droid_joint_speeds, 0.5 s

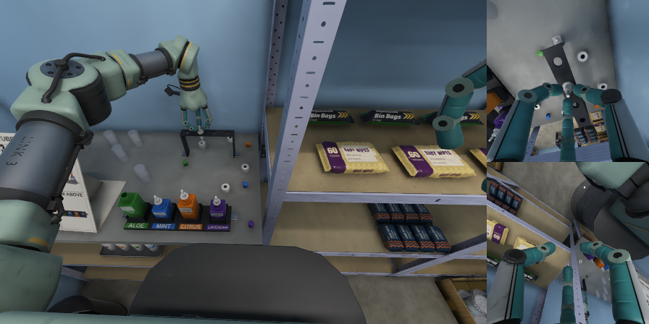R joints -29 130 89 124 -79 131 119, 228 -221 1314, 0 0 -100, -8 100 0, 45, tips 0 -31 147, 26 15 146, -26 15 146. L joints 97 19 -106 53 -107 100 12, 647 182 1003, 0 0 -100, 98 18 0, 19, tips 0 18 146, 15 -9 146, -15 -8 146. Torso joints 412. Base. Camera 104 2 1443, 65 2 -76, 4 -100 0

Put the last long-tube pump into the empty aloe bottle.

[0.00, 0.00, 0.00, 0.00, 0.00, 0.00, 0.00, 0.68, 0.000, 0.000, 0.000, 0.000, 0.000, 0.000, 0.000, 0.000, 0.000, -0.01, 0.00, 0.00, 0.00, 0.00, -0.01, 0.01, 0.96, 0.000, -0.016, -0.002, -0.012, 0.008, -0.002, 0.013, 0.007, -0.002, 0.000, 0.000, 0.000, 0.000]
